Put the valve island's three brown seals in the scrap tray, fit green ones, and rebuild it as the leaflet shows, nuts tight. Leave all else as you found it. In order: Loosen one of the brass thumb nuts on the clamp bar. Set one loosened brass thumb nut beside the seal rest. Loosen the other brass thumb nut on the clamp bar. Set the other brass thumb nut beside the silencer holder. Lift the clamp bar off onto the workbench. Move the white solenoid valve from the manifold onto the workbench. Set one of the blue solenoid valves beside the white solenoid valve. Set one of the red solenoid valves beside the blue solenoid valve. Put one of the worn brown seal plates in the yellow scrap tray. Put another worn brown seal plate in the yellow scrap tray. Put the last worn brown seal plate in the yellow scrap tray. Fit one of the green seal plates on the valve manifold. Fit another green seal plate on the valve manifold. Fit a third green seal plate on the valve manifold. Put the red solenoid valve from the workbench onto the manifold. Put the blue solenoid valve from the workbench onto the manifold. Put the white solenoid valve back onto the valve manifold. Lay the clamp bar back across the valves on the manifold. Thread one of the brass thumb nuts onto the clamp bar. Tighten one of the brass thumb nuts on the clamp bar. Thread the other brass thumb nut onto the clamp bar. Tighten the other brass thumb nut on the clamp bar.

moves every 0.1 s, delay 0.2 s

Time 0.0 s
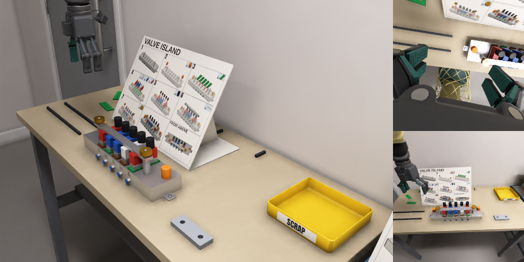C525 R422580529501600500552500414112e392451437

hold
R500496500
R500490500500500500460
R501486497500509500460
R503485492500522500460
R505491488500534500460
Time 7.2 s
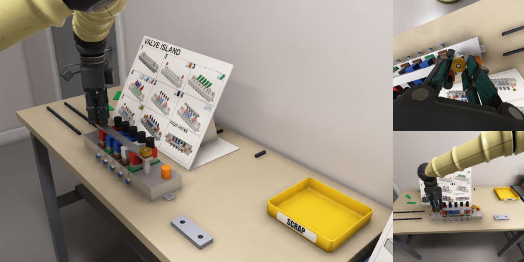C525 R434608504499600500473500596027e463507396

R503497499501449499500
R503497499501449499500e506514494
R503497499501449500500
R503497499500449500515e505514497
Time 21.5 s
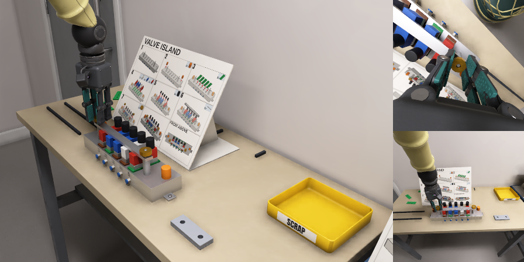C525 R434607504500600500405501530026e394454442

R501499500501445500500
R501499500501446501500e540510471
R501499500501445501500e543514469
R501499500501446500500e542516470
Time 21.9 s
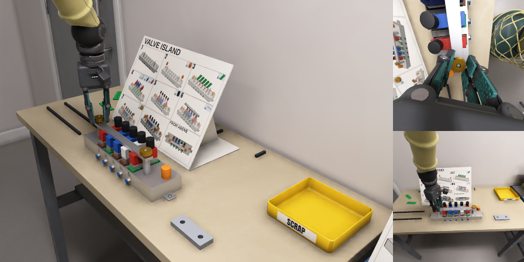C525 R434607504501600500413500451026e410457431

R501499500501446500500
R501499500501446501500e540521472
R501499500501446501500e538524472
R501498500501446500500e537526473
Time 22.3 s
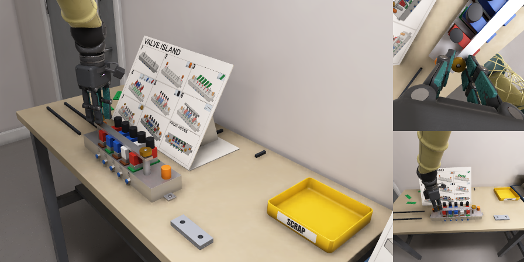C525 R434607504501600500476500403026e426464419

R501498500501446500500
R502498500501446500500e532527478
R502498500501446500500
R502498500501446500500e527527481
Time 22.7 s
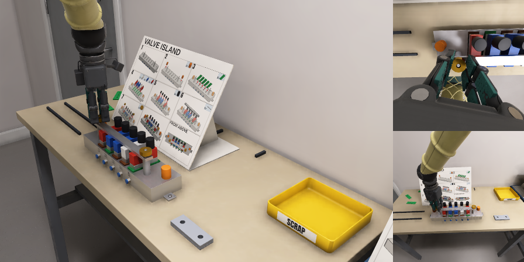C525 R434607504500600500554500416026e440475409

R502498500501446500500
R502498500501446500500e522527484
R502498500500446500500
R502498500500446500500e519525487
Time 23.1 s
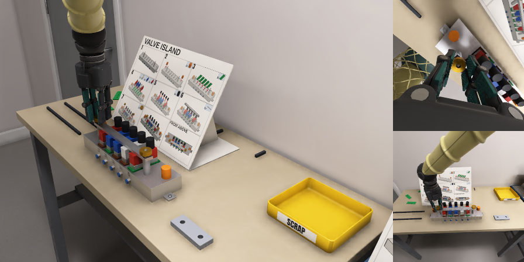C525 R434607504500600500598500481026e451487403

R502498500501446500500
R503498500501446500500e515523489
R503498500500446500500
R503498500500446499500e512521492
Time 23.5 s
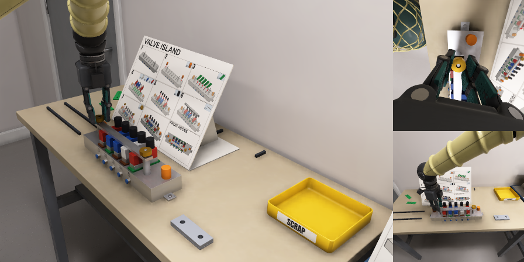C525 R434607504500600500581500559026e458497398

R503498500501446499500
R503497500501446500500e510518492
R503498500501447499500e509517494
R503498500501448499500e508516494
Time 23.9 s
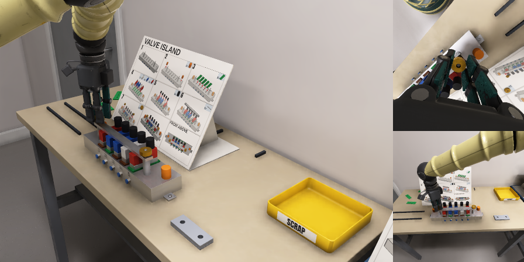C525 R433607504499600500513500599026e462506396

R503498500501449499500
R503498500501449499500e506515494
R503497499501449499500
R503497499501449499500e506515495
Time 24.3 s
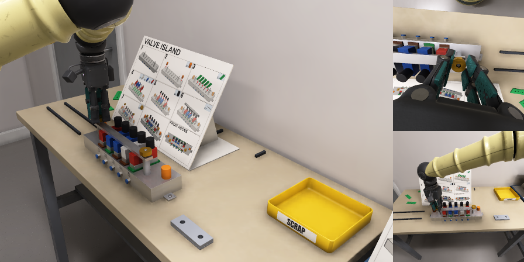C525 R433607504500600500439500579026e466513394

R503497499500449499500
R503497500500449499515e505512497
R503497500500462499509
R502499499500482500500
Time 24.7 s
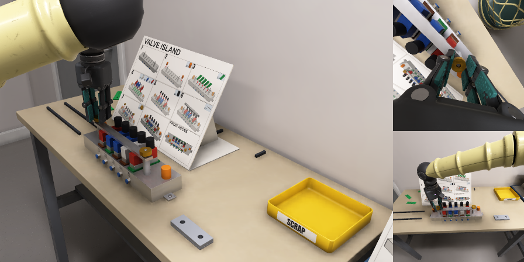C525 R433607504500600500401500514026e468519393

R499500500
hold
hold
R500500500500504500500
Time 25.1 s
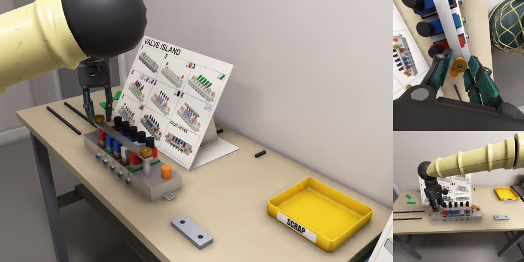C525 R434606504500600500401500489035e468520392

R500500500500522500500e498495501
R500500500500542500500
R500500500500551500500e495488503
R499500500499552500500
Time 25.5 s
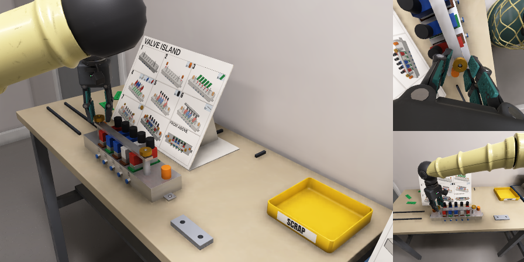C525 R434607504500600500401500510035e467517392

R499500501499552500500e494485504
R500500501500552500500
R500500500500552500500e493485503
R499499500500551500500e493485504
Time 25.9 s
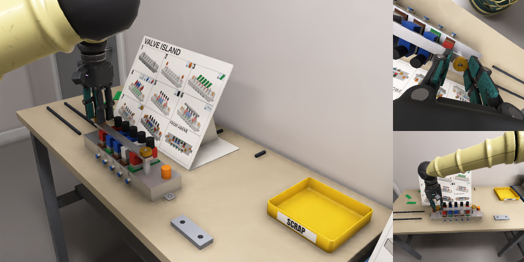C525 R434607504500600500436500577035e465511394

R499500500499552500500e493484505
R499499501499554500500
R499500500500554500500e490482505
R499499500500554500500
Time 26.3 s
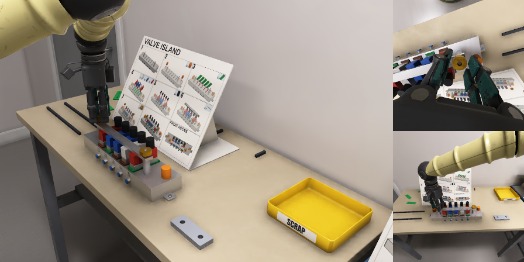C525 R434607504500600500509500600035e461504396

R500500500500554500500e489481506
R500499501500554500500
R499500500500554500500e487480508
R499499500500554501500
